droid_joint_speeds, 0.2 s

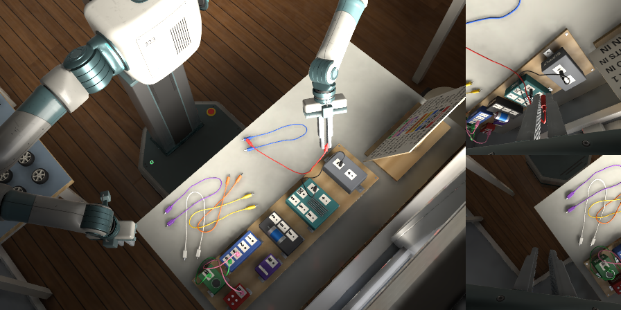R joints 114 85 -124 123 -93 80 -97, 424 -482 209, 0 1 -100, 70 71 1, 22. L joints 88 54 -109 120 54 -47 47, 617 196 177, 45 -32 -83, 57 82 -1, 11. Torso joints 799. Base. Camera 937 -375 1589, -33 21 -92, 68 73 -7

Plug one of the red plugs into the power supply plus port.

[0.02, 0.00, -0.02, 0.00, 0.00, 0.00, 0.00, 0.83, -0.10, -0.25, -0.02, -0.82, 0.22, 0.37, -0.31, 1.00, -0.002, 0.000, 0.000, 0.00]
